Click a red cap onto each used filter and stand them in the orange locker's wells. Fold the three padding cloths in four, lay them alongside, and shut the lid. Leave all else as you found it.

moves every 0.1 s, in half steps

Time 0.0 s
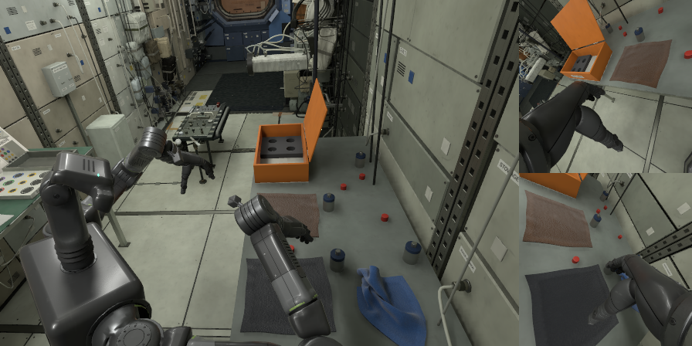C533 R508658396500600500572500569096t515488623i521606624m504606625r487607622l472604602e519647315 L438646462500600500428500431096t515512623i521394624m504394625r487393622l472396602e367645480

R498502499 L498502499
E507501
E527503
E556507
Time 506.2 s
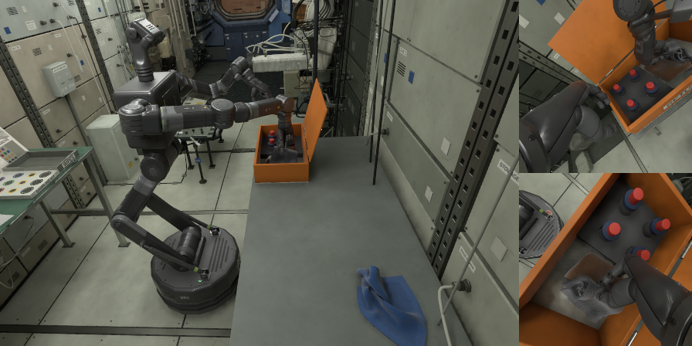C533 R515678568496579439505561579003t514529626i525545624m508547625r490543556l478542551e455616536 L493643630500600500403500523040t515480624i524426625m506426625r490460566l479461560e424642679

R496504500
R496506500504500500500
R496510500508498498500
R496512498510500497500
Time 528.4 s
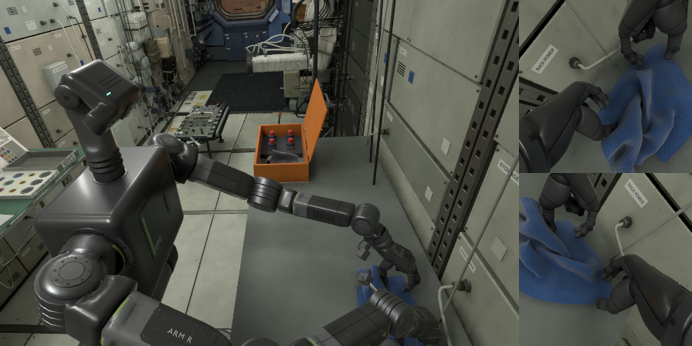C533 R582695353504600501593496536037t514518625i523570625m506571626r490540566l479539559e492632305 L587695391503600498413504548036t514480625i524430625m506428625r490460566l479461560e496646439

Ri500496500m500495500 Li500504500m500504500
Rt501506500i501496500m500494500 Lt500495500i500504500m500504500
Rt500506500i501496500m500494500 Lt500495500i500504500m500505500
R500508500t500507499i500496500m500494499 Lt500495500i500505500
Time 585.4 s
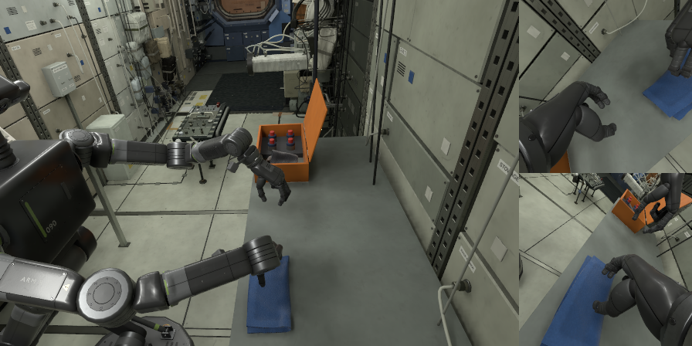C533 R492676391500600503507497600058t515511624i524583625m506584625r490540566l479539559e423625337 L502656446500600500405500530040t515481624i524426625m506426625r490460566l479461560e417637493

R472502500e493508458 B513500500
R470500500 B514500500
R470502500 B512500500
R472502500 B511500500
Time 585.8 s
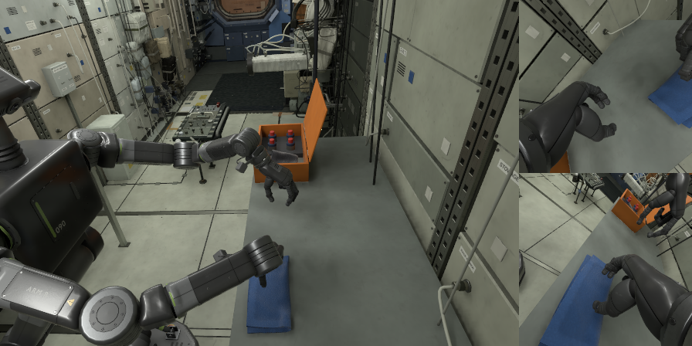C533 R493676391500600503507497600058t515511624i524583625m506584625r490540566l479539559e426627329 L508656446500600500405500530040t515481624i524426625m506426625r490460566l479461560e423637493

R476500500 B508500500
R484498499 B505500500
hold
hold
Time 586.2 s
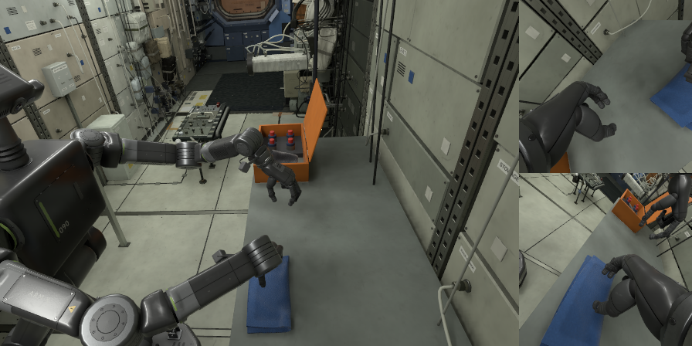C533 R492676391500600503507497600058t515511624i524583625m506584625r490540566l479539559e427628325 L509656446500600500405500530040t515481624i524426625m506426625r490460566l479461560e425637493

R498516498
R498534498
R500556496
R500566496
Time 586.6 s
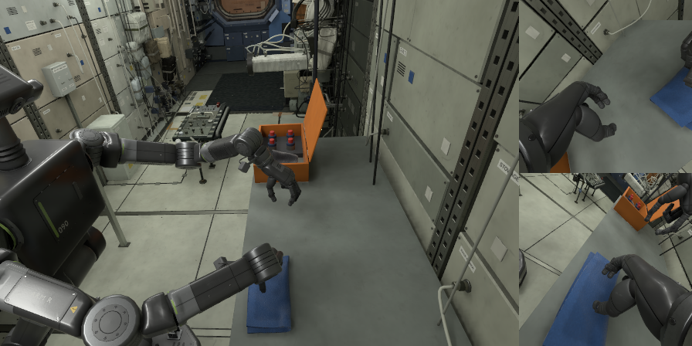C533 R492683390500600504507496600058t515511624i524583625m506584625r490540566l479539559e427631327 L509656446500600500405500530040t515481624i524426625m506426625r490460566l479461560e425637493

R500562496
R498548498
R498528498
hold
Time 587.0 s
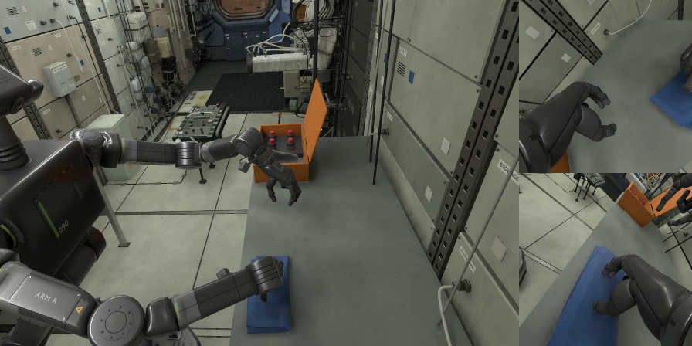C533 R492691390500600504507496600058t515511624i524583625m506584625r490540566l479539559e426635330 L509656446500600500405500530040t515481624i524426625m506426625r490460566l479461560e425637493

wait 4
R500500498
hold
R500500500
hold
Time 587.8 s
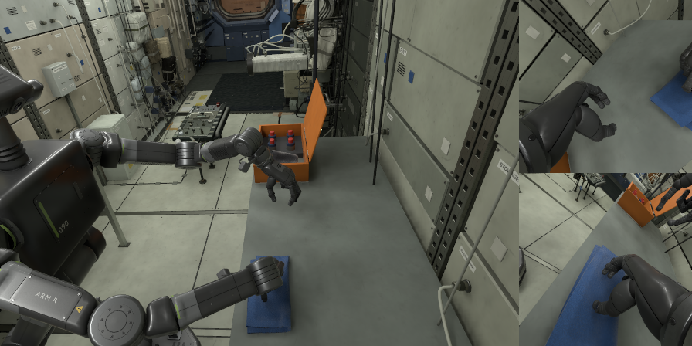C533 R493691390500600503507497600058t515511624i524583625m506584625r490540566l479539559e426635330 L509656446500600500405500530040t515481624i524426625m506426625r490460566l479461560e425637493

hold
hold
R498502498
R498504498
R498506498
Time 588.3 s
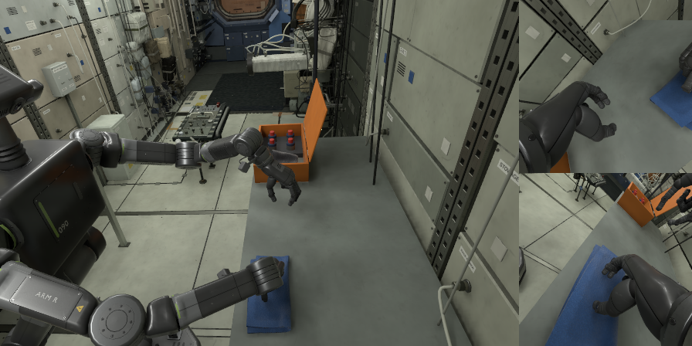C533 R493692390500600503507497600058t515511624i524583625m506584625r490540566l479539559e426635330 L509656446500600500405500530040t515481624i524426625m506426625r490460566l479461560e425637493

R498508498500498498500
R498510498
R496512498
R496512498
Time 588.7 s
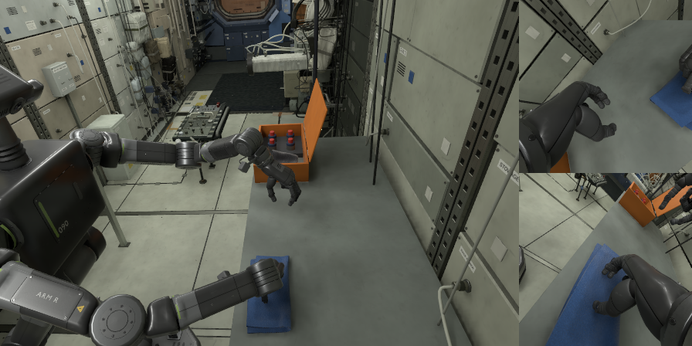C533 R493693390501600503506497600058t515510624i524583625m506584625r490540566l479539559e426636331 L509656446500600500405500530040t515481624i524426625m506426625r490460566l479461560e425637493

R498512498
R498512498
R498514498
R498500498
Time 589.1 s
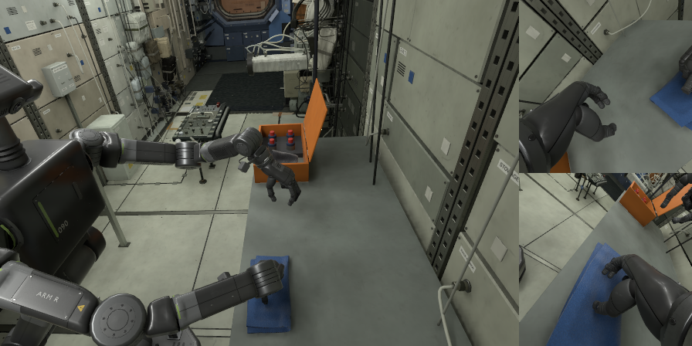C533 R493694390501600503506497600058t515510624i524583625m506583625r490540566l479539559e426636331 L509656446500600500405500530040t515481624i524426625m506426625r490460566l479461560e425637493

hold
Rt500500501
hold
hold
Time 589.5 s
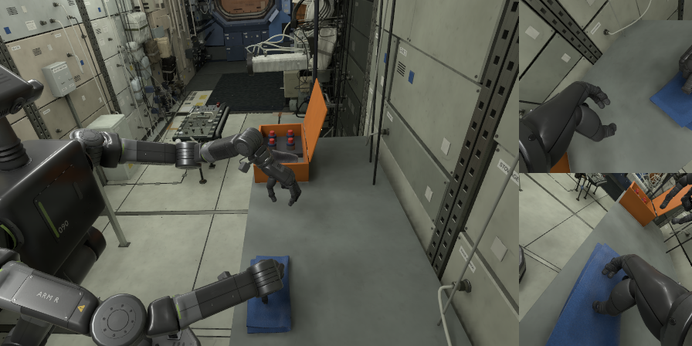C533 R493694390501600503506497600058t515510625i524583625m506584625r490540566l479539559e426636331 L509656446500600500405500530040t515481624i524426625m506426625r490460566l479461560e425637493

hold
R498504498
R498506498
R498506498t500499499
R498506498
R498508498
Rt499499500
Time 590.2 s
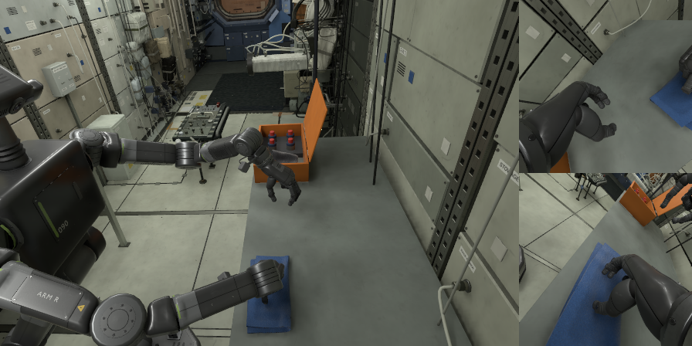C533 R493694390501600503506497600058t515510624i524583625m506584625r490540566l479539559e426636332 L509656446500600500405500530040t515481624i524426625m506426625r490460566l479461560e425637493

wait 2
Rt500505500i500495500m500496500
Rm500495500
Rt500506500i500495500
Ri500495500m500495500
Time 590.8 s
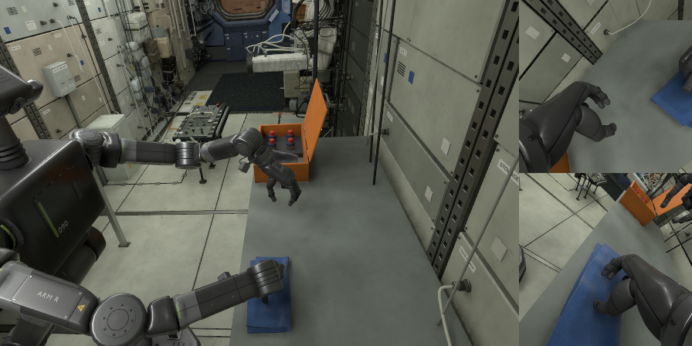C533 R493694390501600503506497600052t515512624i524579625m506580625r490540566l479539559e426636332 L509656446500600500405500530040t515481624i524426625m506426625r490460566l479461560e425637493

R498508500t500505500i500495500
Rt500505500i500495500m500495500
Ri500495500m500496500
R496506498i500495500m500496500
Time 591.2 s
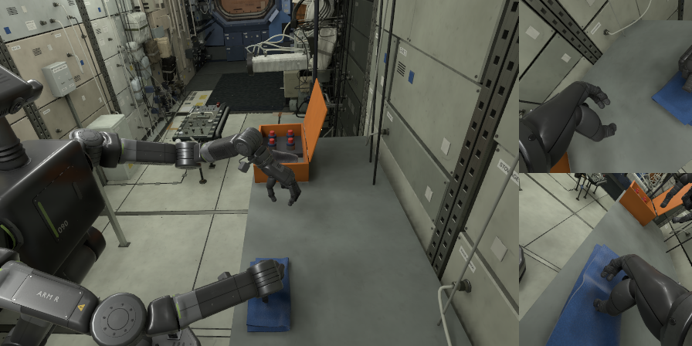C533 R493694390501600503506497600045t515515624i524574625m506575625r490540566l479539559e426636332 L509656446500600500405500530040t515481624i524426625m506426625r490460566l479461560e425637493

Rt500505500i500495500m500496500
R496508498i500495500m500496500
Rt500505500i500495500m500496500
Rt500505500i500495500m500496500
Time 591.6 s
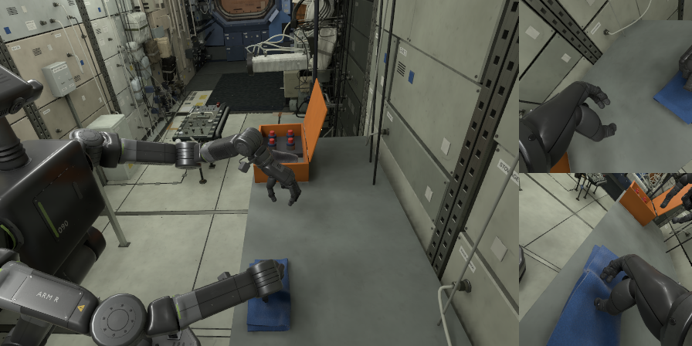C533 R493694390501600503506497600038t515517624i524570625m506570625r490540566l479539559e426636332 L509656446500600500405500530040t515481624i524426625m506426625r490460566l479461560e425637493

Rt500505500i500495500m500496500
Rt500505500i500495500m500496500
Rt501505500i500494500m500495500
Rt501505500i499494500m500495500
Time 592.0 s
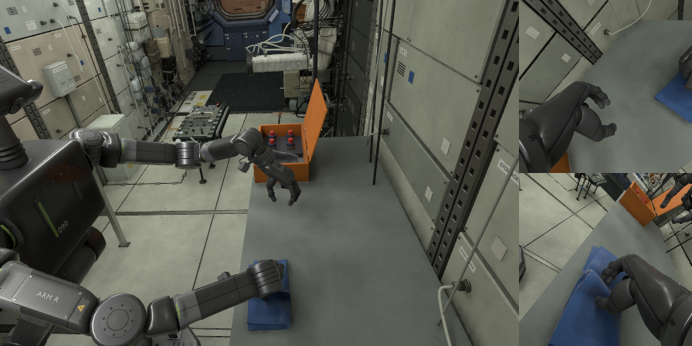C533 R493694390501600503506497600031t514520624i524565626m506566625r490540566l479539559e426636332 L509656446500600500405500530040t515481624i524426625m506426625r490460566l479461560e425637493

Rt501505500i499494500m500495500
R498508498t500505500i500493499m500495500
Rt500506500i500493499m500495500
Rt500506500i500494500m500495500
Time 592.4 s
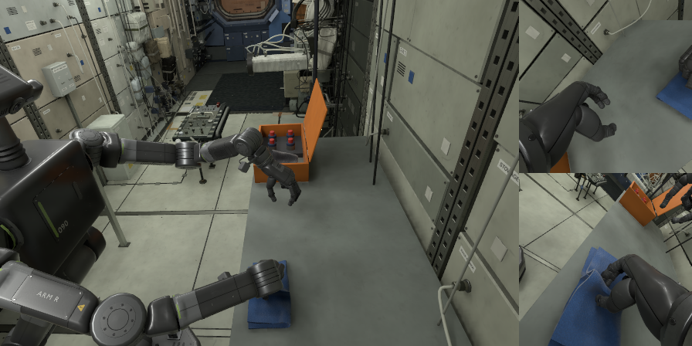C533 R493694390501600503506497600021t515523625i524558625m506560625r490540566l479539559e426636332 L509656446500600500405500530040t515481624i524426625m506426625r490460566l479461560e425637493

Rt500506500i500495500m500495500
Rt500507500i500494500m500494500
R496508498t500503499i500493499m500494499
Rt500503499i499493498m500493499
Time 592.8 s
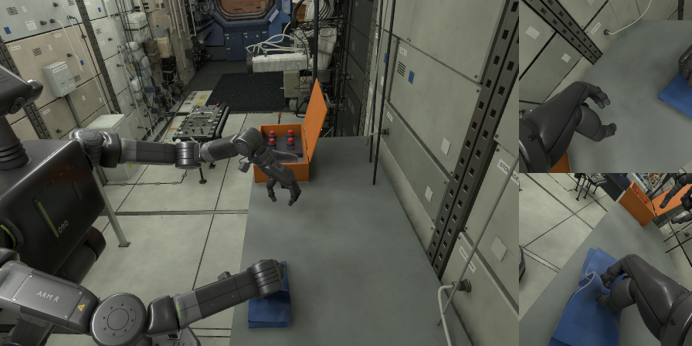C533 R493694390501600503506497600014t515525625i525553626m507556626r490540566l479539559e426636332 L509656446500600500405500530040t515481624i524426625m506426625r490460566l479461560e425637493

Ri499494498m500493499
Ri499498500m499494500
Rt500505499m499498499
Rt501511499i499497499m499496498
